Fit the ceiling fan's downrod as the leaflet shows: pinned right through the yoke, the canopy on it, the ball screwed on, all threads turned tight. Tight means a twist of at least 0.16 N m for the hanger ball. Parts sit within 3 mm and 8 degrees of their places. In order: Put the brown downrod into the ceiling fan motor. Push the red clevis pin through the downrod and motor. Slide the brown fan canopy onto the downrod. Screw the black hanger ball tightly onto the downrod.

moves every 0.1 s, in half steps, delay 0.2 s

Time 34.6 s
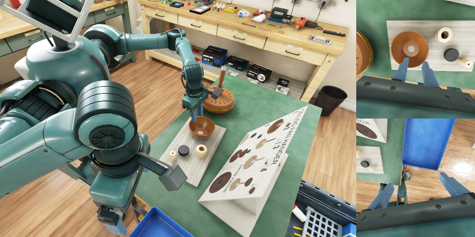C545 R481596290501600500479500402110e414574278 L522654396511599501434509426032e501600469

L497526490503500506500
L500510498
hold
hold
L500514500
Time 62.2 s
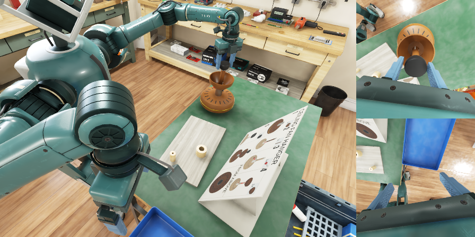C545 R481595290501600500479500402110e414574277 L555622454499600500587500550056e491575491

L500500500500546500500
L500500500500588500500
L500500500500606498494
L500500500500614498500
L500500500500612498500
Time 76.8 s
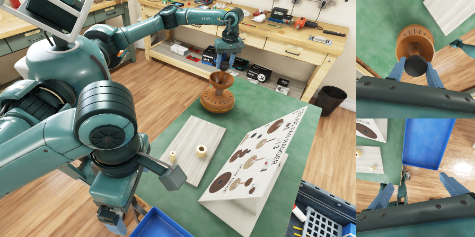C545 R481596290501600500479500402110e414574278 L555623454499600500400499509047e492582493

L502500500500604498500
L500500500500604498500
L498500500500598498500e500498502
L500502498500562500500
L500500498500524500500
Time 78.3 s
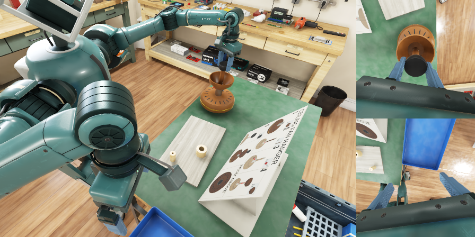C545 R481596290501600500479500402110e414574277 L555623454499600500445500583052e493583493

hold
hold
L500498500
L500480500
L496458502
L483438508
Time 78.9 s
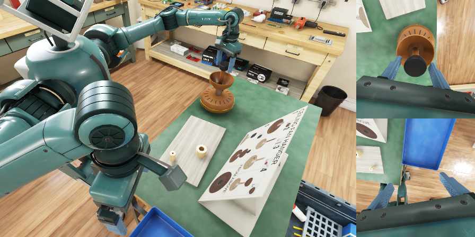C545 R481596290501600500479500402110e414574277 L555622454499600500445500583065e493582492

L466434518
L442454536
L421480546
L410494552
L410496552e440510580
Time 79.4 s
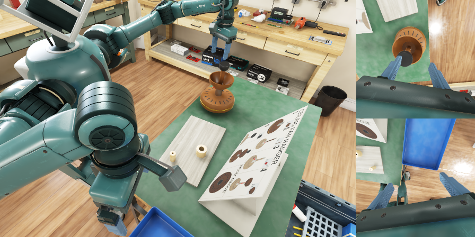C545 R481596290501600500479500402110e414574277 L544609461500600500444500583065e486578502

L415498547
L427500542
L444500533
L462500521
L481500510
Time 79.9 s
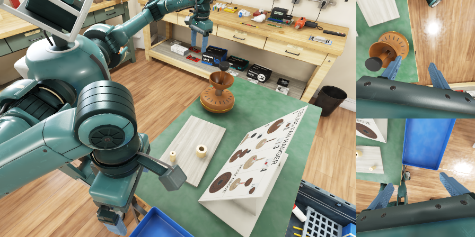C545 R481595290501600500479500402110e414574277 L523608473500600500444500583065e472582520

L494500503
hold
hold
hold
hold
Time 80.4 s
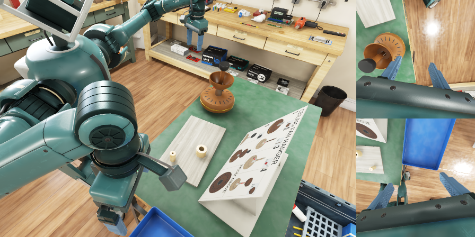C545 R481596290501600500479500402110e414574277 L521608474500600500444500583065e470583521

hold
hold
hold
hold
hold
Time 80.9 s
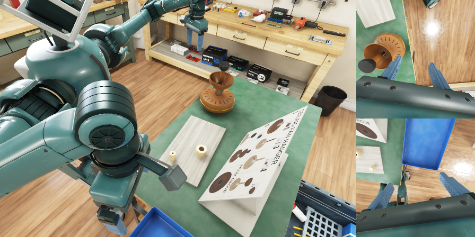C545 R481596290501600500479500402110e414574277 L521608474499600500444500583065e470583521

done
